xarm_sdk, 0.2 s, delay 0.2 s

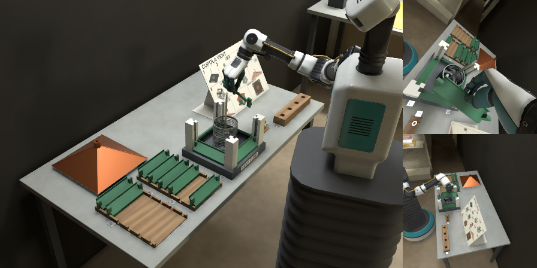R 453 -465 264, 3 -13 -99, 52 85 -9, 0, tips 15 40 124, 24 55 126, 6 53 126, -10 43 56, -22 42 51. Base. Camera 84 1150 1222, 25 -77 -58, -95 -31 1
arm.set_servo_cartesian([453.3, -465.2, 264.4, -174.7, 5.4, 149.1])
arm.set_gripper_position(0)
arm.move_thumb(14.8, 40.5, 124.4)
arm.move_index(23.8, 54.7, 126.0)
arm.move_middle(5.9, 52.7, 125.6)
arm.move_ring(-9.9, 42.9, 56.2)
arm.move_little(-21.8, 41.7, 50.6)
base.move(0.0, 0.0, 0.0)

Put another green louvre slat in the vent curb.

arm.set_servo_cartesian([433.5, -452.7, 237.4, -177.1, 6.4, 161.8])
arm.move_thumb(15.7, 52.2, 120.3)
arm.move_index(22.8, 49.8, 124.0)
arm.move_middle(5.5, 46.0, 122.4)
arm.move_ring(-10.0, 43.2, 56.1)
arm.move_little(-21.4, 41.7, 50.5)
base.move(-0.1, 0.0, 0.0)
